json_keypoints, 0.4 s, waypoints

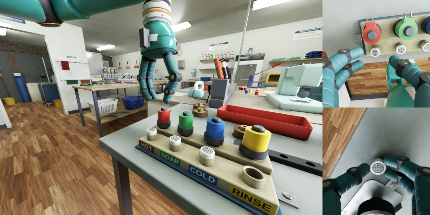R 404 -182 27, 1 0 -100, 66 75 1, 21, tips 0 -18 143, 12 19 145, -12 20 145. L 348 267 142, 0 -1 -100, 3 -100 2, 40, tips 0 29 146, 12 -28 147, -12 -28 147. Base. Camera 172 68 187, 66 70 -28, 73 -68 0
{"right": {"points": [403.6, -182.4, 146.8, 390.9, -197.5, 26.6, 418.0, -166.6, 26.9], "thumb": [0.0, -18.2, 143.3], "index": [11.5, 19.4, 145.2], "middle": [-11.5, 20.4, 145.1]}, "left": {"points": [348.0, 268.4, 261.7, 349.3, 236.8, 142.2, 347.4, 296.4, 141.3], "thumb": [0.0, 28.8, 145.6], "index": [11.5, -27.9, 146.7], "middle": [-11.5, -28.0, 146.9]}, "base": [0.0, 0.0, 0.000]}

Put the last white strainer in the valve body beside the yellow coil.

{"right": {"points": [403.5, -182.2, 145.6, 387.1, -201.2, 25.5, 421.2, -162.3, 25.8], "thumb": [0.0, -24.9, 145.5], "index": [11.5, 24.1, 146.4], "middle": [-11.5, 24.0, 146.4]}, "left": {"points": [358.2, 337.4, 262.1, 359.2, 306.0, 142.4, 357.3, 365.9, 141.7], "thumb": [0.0, 28.7, 145.8], "index": [11.5, -27.6, 146.4], "middle": [-11.5, -28.1, 147.0]}, "base": [0.0, -0.1, 0.000]}
